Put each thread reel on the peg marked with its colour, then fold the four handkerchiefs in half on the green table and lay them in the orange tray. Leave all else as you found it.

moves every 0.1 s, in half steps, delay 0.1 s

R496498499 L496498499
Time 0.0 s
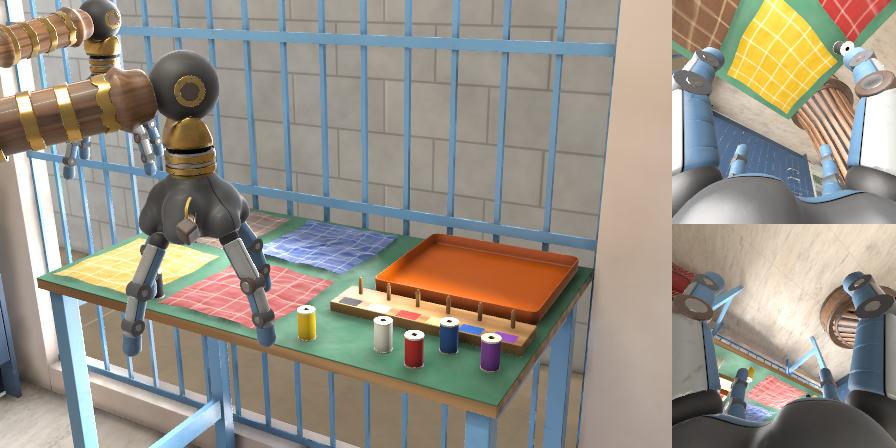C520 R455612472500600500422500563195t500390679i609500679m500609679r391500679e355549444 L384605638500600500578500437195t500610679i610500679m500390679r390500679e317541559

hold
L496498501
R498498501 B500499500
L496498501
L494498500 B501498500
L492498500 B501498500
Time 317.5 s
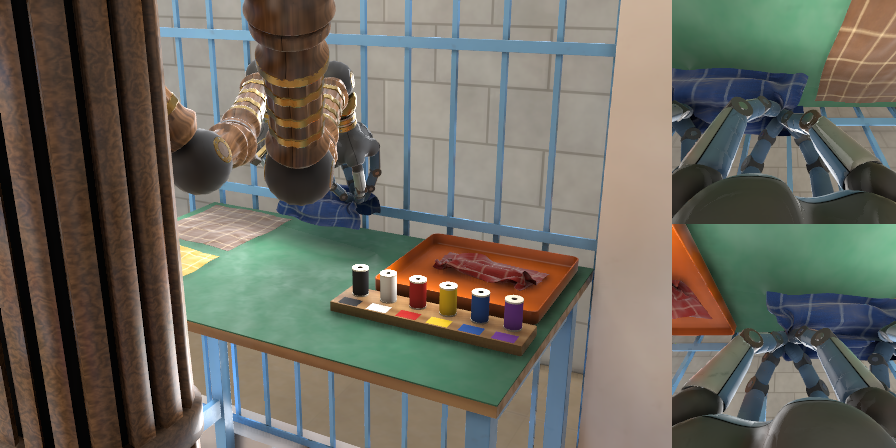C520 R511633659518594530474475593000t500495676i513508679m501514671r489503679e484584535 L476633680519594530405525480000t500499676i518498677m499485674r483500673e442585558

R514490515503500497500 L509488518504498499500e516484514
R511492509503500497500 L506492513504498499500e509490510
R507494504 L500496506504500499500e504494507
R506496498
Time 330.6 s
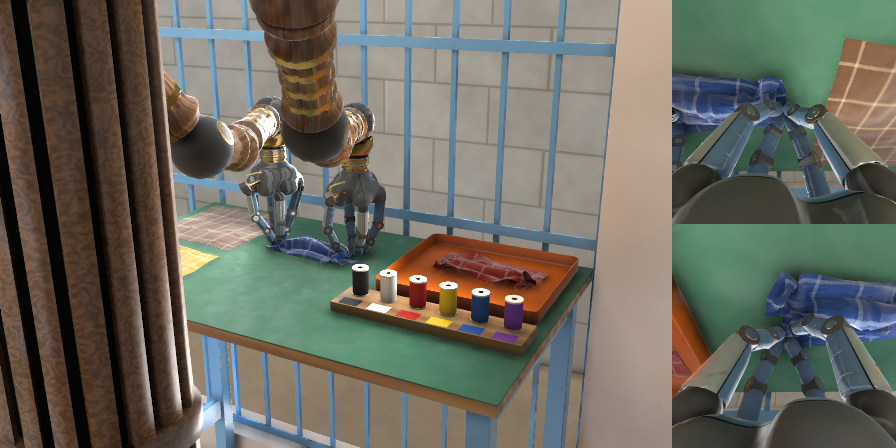C520 R509661651500600500476500597005t500488680i528500679m501513681r488499681e490571549 L463660672500600501403501476001t500512682i515498681m501491683r489501683e441582569

Rt500508499m499497498r510501499 Lt500476485i467501479m498534478r534499476
Rt500509499i498500499m498493497r507501497 Lt500469479i458501469m498544468r544499465
Rt500516490i484500493m497478488r522500488 Lm499542469r543498466
Rt500526482i471500484m497464477r537499477 Li459500470m499540470r543497467
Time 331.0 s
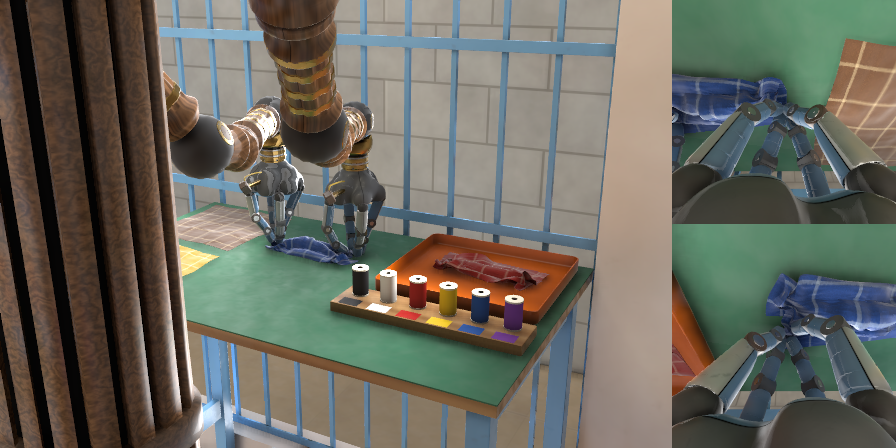C520 R508660651500600500476500597004t500490683i527500678m503514682r491501683e490571549 L463660671500600501403501476000t500511681i514500681m501497681r490503683e441582569

Rt500532476i466500479m497455468r546499467
Ri474500483
hold
R501504496t500531479m495459469
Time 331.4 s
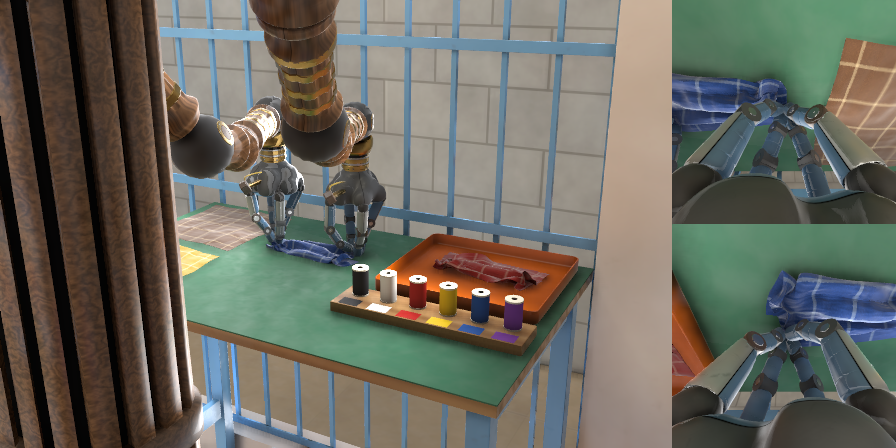C520 R509661651500600500476500597000t500491681i516499674m505509681r493501682e490571549 L463660671500600500403501476000t500511681i514500681m501497681r490503683e441582569

hold
hold
R501502496 L499498498
R501498496 L499494498
R501494496 L499492498
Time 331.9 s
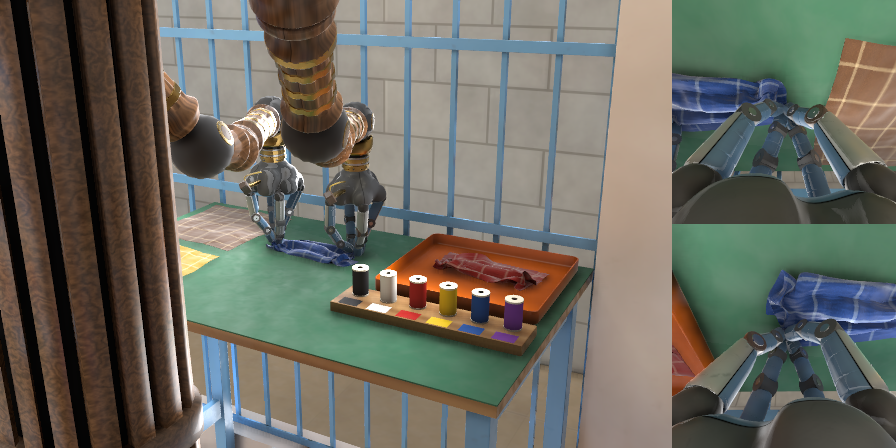C520 R509660651500600500476500597000t500491681i516499674m505509681r493502682e490572549 L463660671500600500403501476000t500511681i513500681m501497680r490503683e441582569

R499488496 L499488498
R499482496501500498500 L499482496502500499500
R498478494505500496500 L501480496505500496500
R497476490507500496500 L501478496507500496500
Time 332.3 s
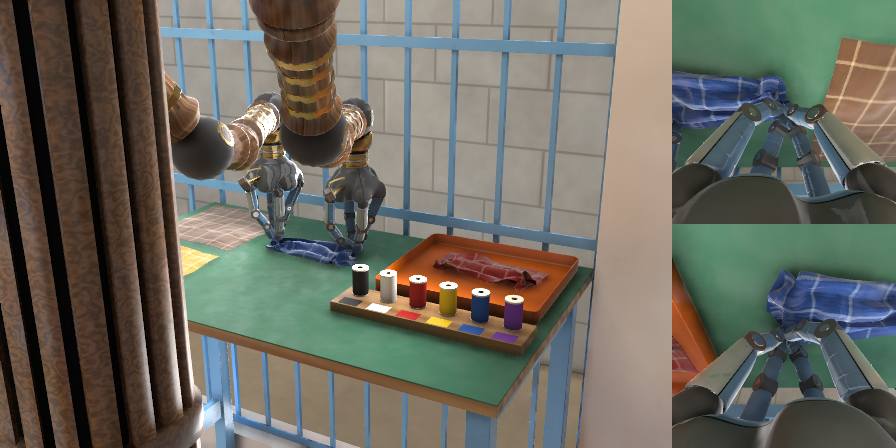C520 R509657651502600503476498597000t500491681i516498674m505509681r493502682e489574547 L463656671502600503403503476000t500511681i513500681m501497680r490503683e441583567

R495474489509500495500 L501474496509500495500
R495474491511500493500 L501474496511500493500
R495476491511500493500 L499478496511500493500e499508482
R498478492509500495500 L501480496507500496500
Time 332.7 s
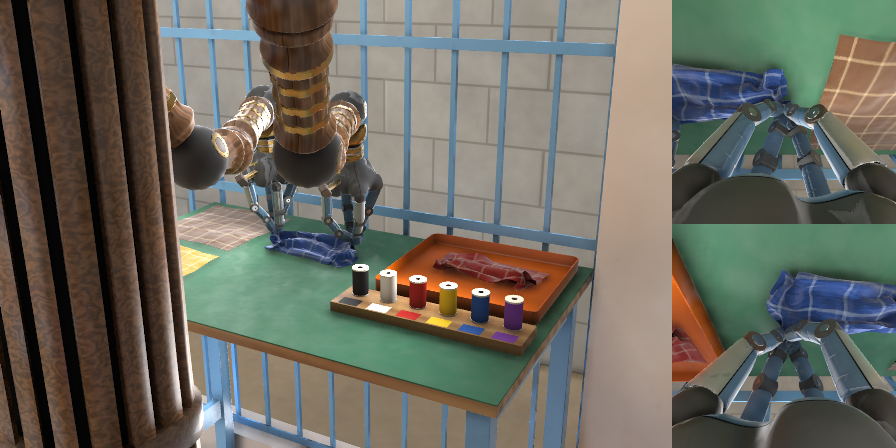C520 R508652649506599510476492597000t500491681i516499674m505509681r493502682e486581539 L463652671506599510403508477000t500511681i513500681m501497680r490503683e439586562

R498486494505500496500 L501486496505500496500
R499492496 L499492498
hold
hold
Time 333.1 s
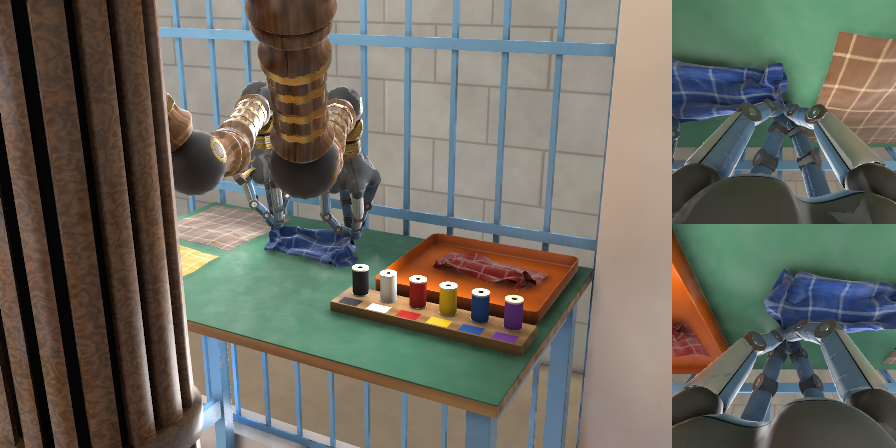C520 R508650649507599512475490596000t500491681i516498674m505509681r493502682e486582537 L463650671508599512403510477000t500511681i513500681m501497680r490503683e439587560

hold
hold
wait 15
R498492494502500499500 L499492496502500499500
R498486492504500499500 L498486494504500499500
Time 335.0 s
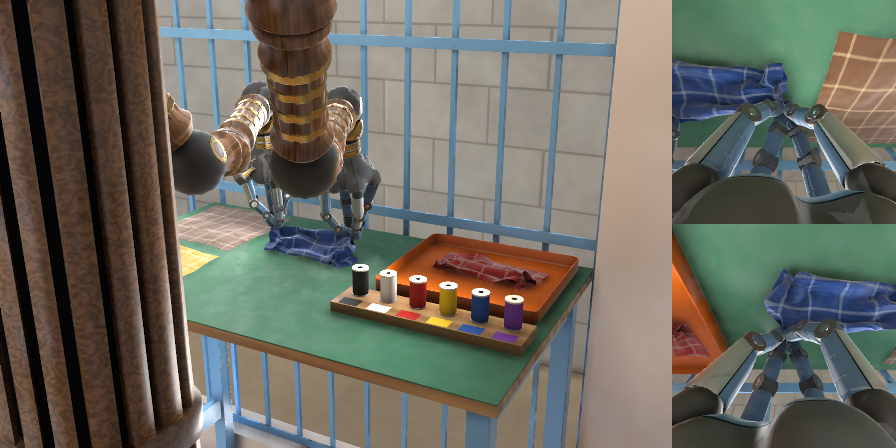C520 R508650649507599512475490596000t500491681i516498674m505509681r493502682e486583536 L463650671508599512403510477000t500511681i513500681m501497680r490503683e439587560

R495480491505500496500 L498480492505500496500
R494474487507500496500 L497474490507500496500
R493468483509500495500 L495468489509500495500
R493464483511500493500 L494464487511500493500
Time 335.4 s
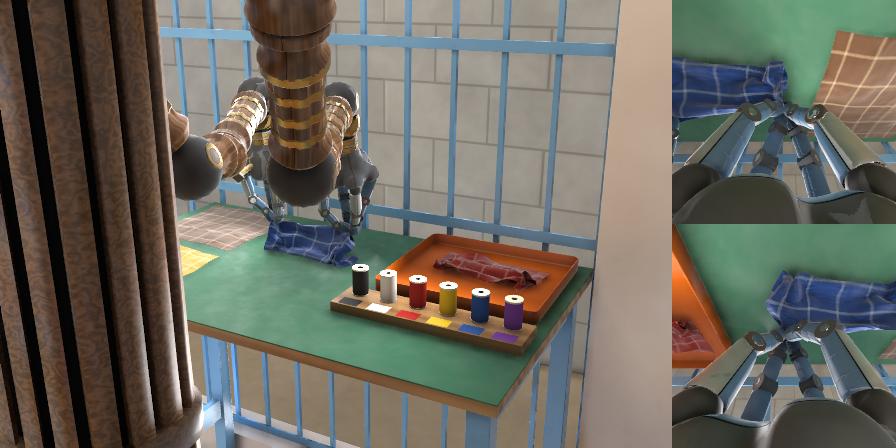C520 R506644647510598518475485596000t500491681i516498674m505509681r494502682e485587531 L463644670510598518404514478000t500511681i513500681m501497680r490503683e436590555

R493464481511500493500 L494462487511500493500
R491462482511500495500 L494462487511500493500
R491462484511500495500 L495462489511500493500
R493462481511502493500 L492462488511500493500e489508482
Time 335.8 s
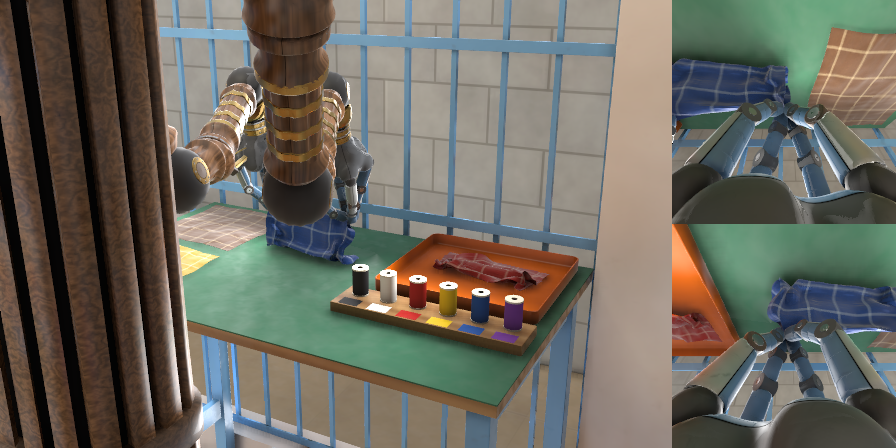C520 R505636644514596525474479594000t500491681i516498674m505509681r494502682e483591523 L462637668515596525405521479000t500511681i513500681m501497680r490503683e430594550

R493462481511502493500 L492462486511500493500e487508481
R490464480511500493500 L493464483511500493500
R488464478511500493500 L491464482511500493500
R490464478512500492500 L490466480511500493500
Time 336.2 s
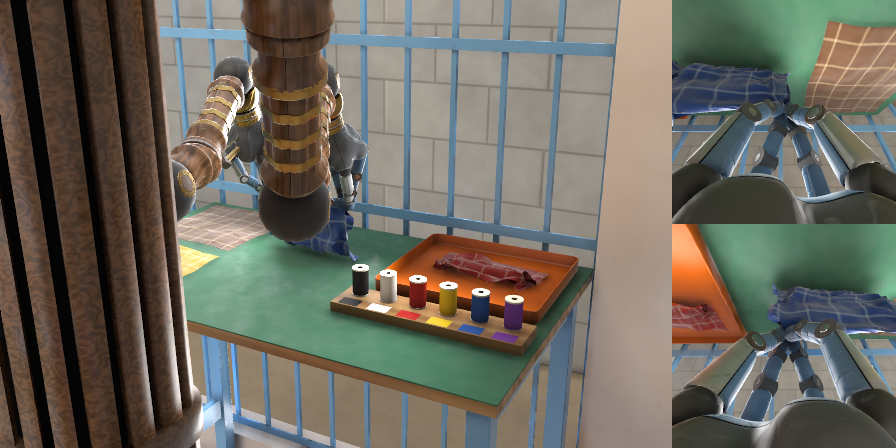C520 R503628640520592533473473592000t500491681i516499674m505509681r494502682e482595516 L460628665520592533406527481000t500511681i513500681m501497680r490503683e424597545

R490466478512500492500 L488466478512500492500
R489468476512500492500 L487466476512500492500
R487468475512500491500 L487468475512500492500
R487468476512500492500 L487468475512500492500
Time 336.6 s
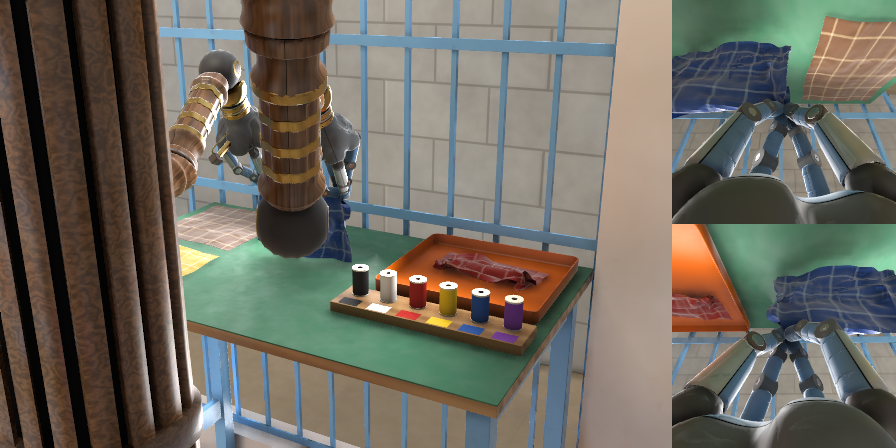C520 R500620635526587543471465589000t500491681i516499674m505509681r494502682e482598508 L458620661525587543408535484000t500511681i513500681m501497680r490503683e409602540

R490468478512500492500 L487470476512500492500
R490470478511500493500 L488472480510502491500
R490470478511500493500 L488470480510502491500
R490472478511500493500 L488468478512500492500
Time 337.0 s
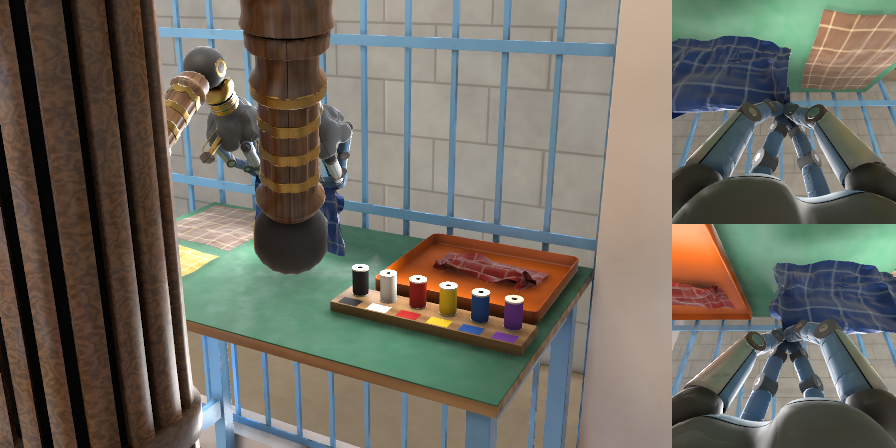C520 R498613631530582550469459586000t500491681i515498674m505509681r494502682e482600501 L456614657530582550410541487000t500511681i513500681m501497680r490503683e385605543

R490472480511500493500 L488472478511500493500
R491474482511500493500 L490476480509502494500
R496480485509500495500 L493480483507502494500
R498486486506502498500 L496484486505500496500
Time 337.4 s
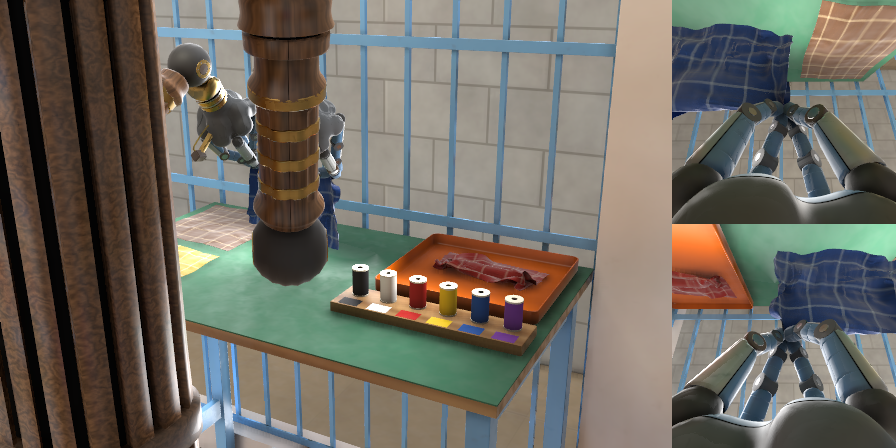C520 R496607627534575556467454582000t500491681i515498674m505509681r494502682e482602495 L453607653534575556412546491000t500511681i513500681m501497680r490503683e365603547

R498490492504502499500 L497490490503500497500
R499494496 L499496496
hold
hold
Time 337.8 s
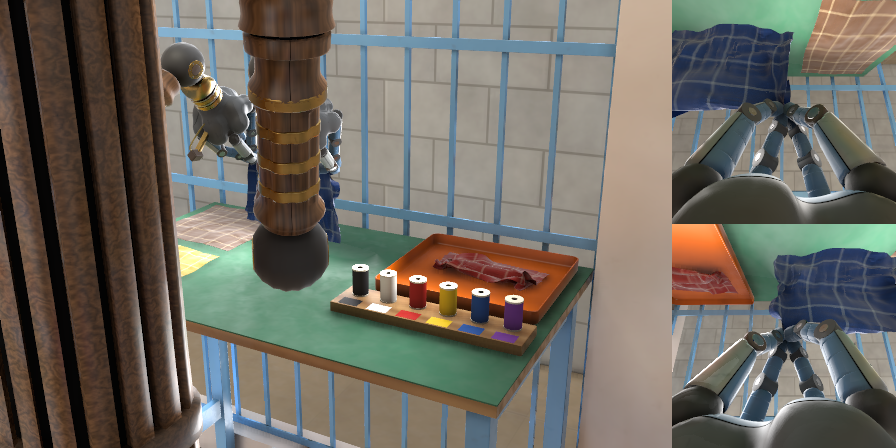C520 R496606626534574557467452582000t500491681i515498674m505509681r494502682e482602494 L453606652535574557413548492000t500511681i513500681m501497680r490503683e362602547

hold
hold
hold
R501498496
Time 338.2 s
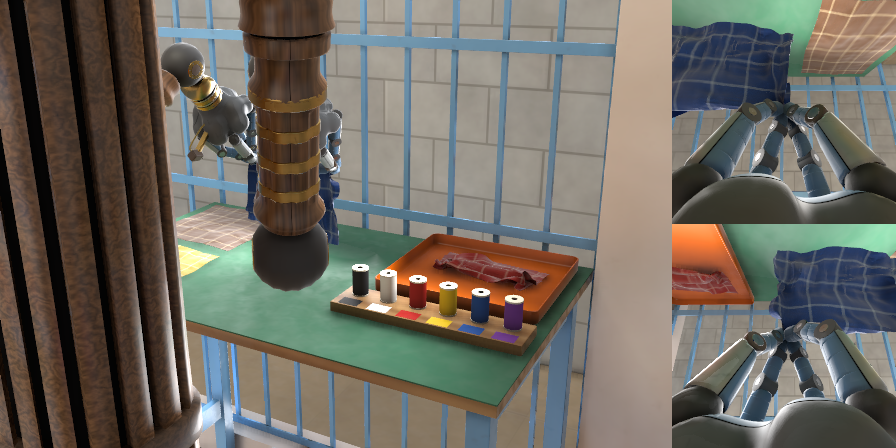C520 R496606626534574557467453582000t500491681i515498674m505509681r494502682e482602494 L453606652535574557413548492000t500511681i513500681m501497680r490503683e362602547

hold
hold
hold
hold
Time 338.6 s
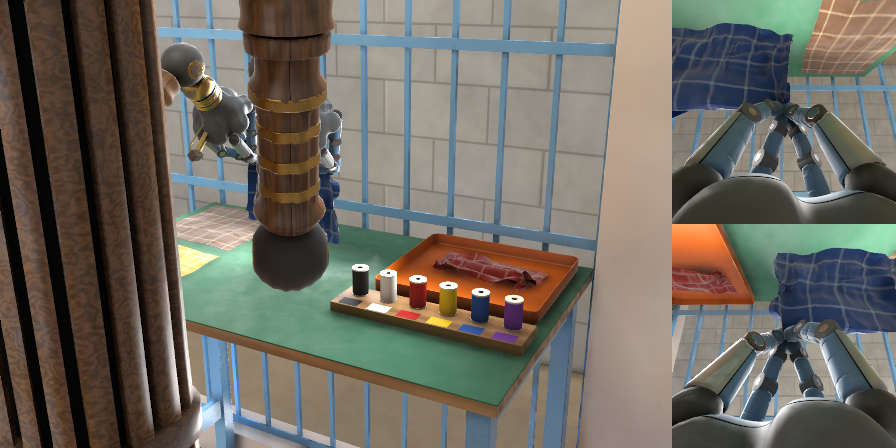C520 R496606626534574557467453582000t500491681i515498674m505509681r494502682e482602494 L453606652535574557413548492000t500511681i513500681m501497680r490503683e362602547

hold
hold
R501504496 L501502496
R501508496498500501500 L499508496499500502500
